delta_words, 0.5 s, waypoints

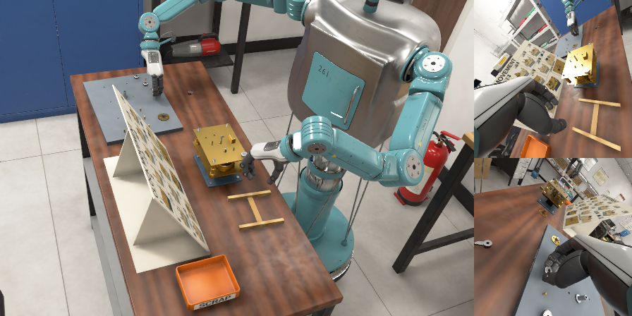R -158 1004 1382, 1 100 -4, 22 -5 -98, 11, tips 14 32 125, 24 57 125, 7 59 126. L 168 861 864, 0 100 0, 92 0 -39, 33, tips 16 -23 124, 21 -71 126, 4 -71 126. Base. Camera 1892, 8 68 73, 99 -12 0

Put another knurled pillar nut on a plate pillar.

R up 8 tipaway 0 close 11t501511497i499496499m500495498 L right 0 open 1t500501500i500500500m500500500 B500499500
